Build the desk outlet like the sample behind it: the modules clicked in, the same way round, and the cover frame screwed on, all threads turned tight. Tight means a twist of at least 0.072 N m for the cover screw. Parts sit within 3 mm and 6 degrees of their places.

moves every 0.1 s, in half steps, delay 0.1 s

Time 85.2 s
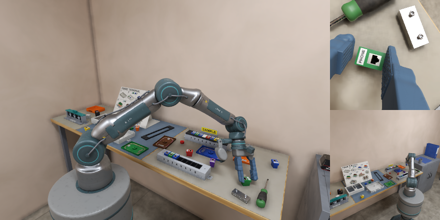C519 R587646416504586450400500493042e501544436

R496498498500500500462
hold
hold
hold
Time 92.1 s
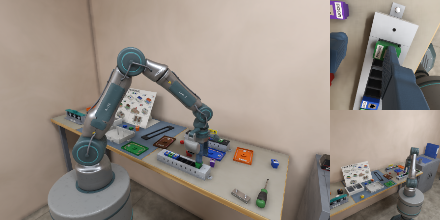C519 R541637442500600500440500420053e467513431

R499522498
R498520501
R498520501
R498520501
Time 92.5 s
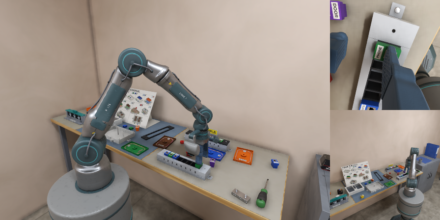C519 R541638441500600499440499420053e469513431

R500522500
R500522500
hold
hold
R498496501
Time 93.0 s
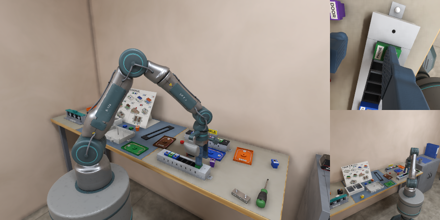C519 R541639441500600499440499420053e469514431

R498472501
R494450505500496497500
R481438512502492496500
R460442530501488494500
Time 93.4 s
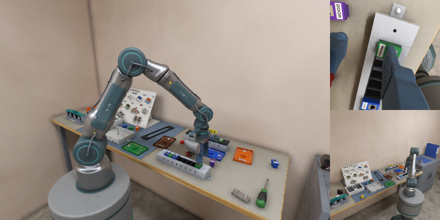C519 R541633442500600500441500419053e463511431

R440452550501484494500
R418464572502478492500
R406476583502474492500
R398484588504470491500
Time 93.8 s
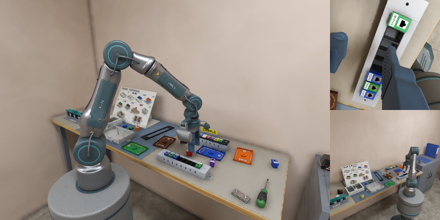C519 R525624456506600501455504411053e447504432

R399488592504466491500
R395490593507462490500
R395490595507460489500
R395490594509458489500
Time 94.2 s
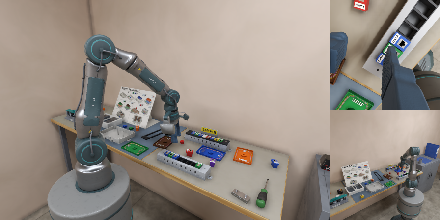C519 R505622475513599506479509403053e431501431

R394490596510458490500
R395490597511456490500
R393490597511456491500
R394490596512454492500
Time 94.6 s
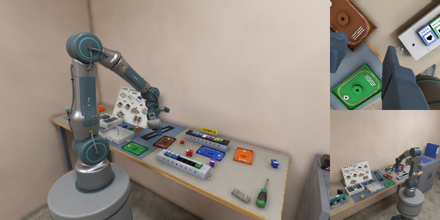C519 R484620495518597516510515402053e422500427

R393490597513454493500
R392488597515456494500
R391488598515456495500
R391490596516458496500
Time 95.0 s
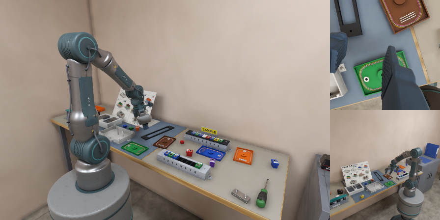C519 R465619512517594528537520409053e420500426

R392490598514458497500
R391488597514460498500
R391488598514462499500
R392490595513466499500
